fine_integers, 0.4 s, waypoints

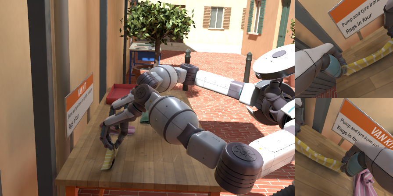R 869 -80 950, 5 0 -100, 100 0 5, 0, tips 22 50 152, 30 69 154, 6 70 153. L 870 155 953, 5 1 -100, -100 1 -5, 0, tips 22 -51 151, 30 -71 154, 6 -70 153. Base. Camera 758 1289 1459, -1 -97 -26, -100 0 4
86912,-8010,95013,22010,21958,507,0,2200,4967,15180,2987,6911,15410,584,6974,15328,86988,15492,95322,-21857,21990,-506,0,2232,-5111,15144,2987,-7064,15418,646,-7006,15335,0,0,0

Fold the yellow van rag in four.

83642,-8036,92786,22084,22010,321,12,2364,6221,14751,2938,5882,15006,613,6709,15201,83779,15573,93071,-21931,22045,-286,12,2346,-6282,14731,2977,-6066,15084,619,-6695,15203,-12,-19,1
